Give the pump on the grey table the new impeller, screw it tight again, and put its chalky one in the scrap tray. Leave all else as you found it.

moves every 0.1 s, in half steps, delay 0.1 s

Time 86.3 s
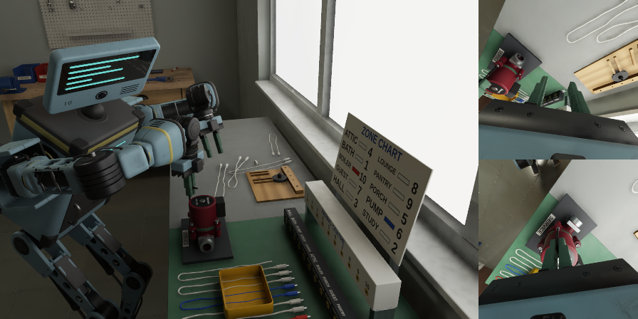C524 R454647520500600500535500594004e413596454 L472637573524594476570500571040e456613658

R499504504500384500500e505512505
R497504505499384502500
R497502503499392502500
R496496501500432500500
R498488499500484500500
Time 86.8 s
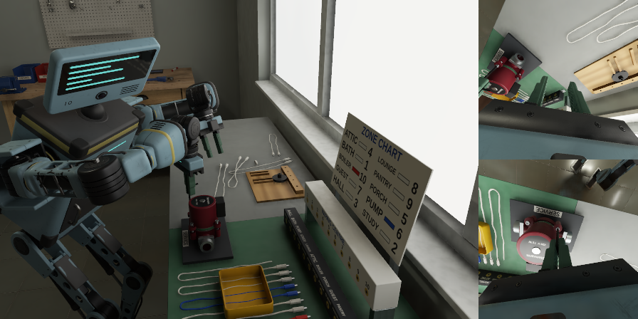C524 R454647522500600500437500578004e415600455 L473637573524594476570500571040e456613658

R499486498498544501500
R501492498498592501500e497478503
R503500497500612500500e493476498
R503500495500618500500
R500500494500618500500
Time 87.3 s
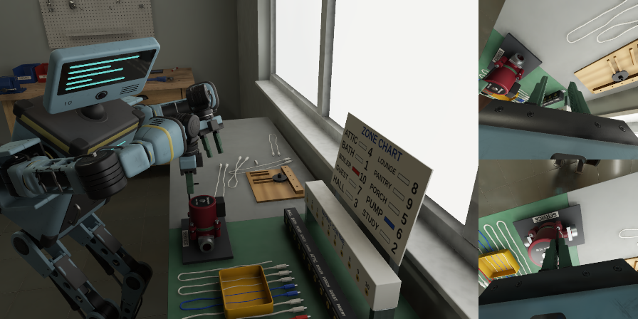C524 R454645521500600500497500600004e414597455 L472637573524594476570500571040e456613658

R498500494500616500500
R497500495500616500500
R497500495500616500500e490478494
R495500497500616500500
R496498499499618498500
